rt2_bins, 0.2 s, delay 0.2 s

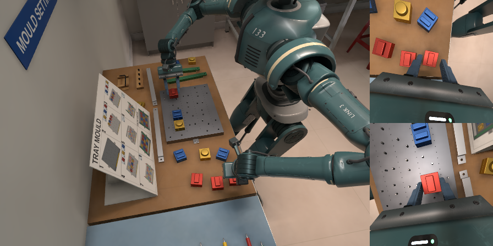R 401 -148 61, 0 40 -92, 100 1 0, 42. L 233 326 65, -5 -40 -92, -99 13 0, 45. Base. Camera 426 718 832, -5 -65 -76, -99 15 -6

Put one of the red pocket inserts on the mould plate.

0 128 128 125 128 128 128 181 127 128 118 128 128 126 126 128 128 128
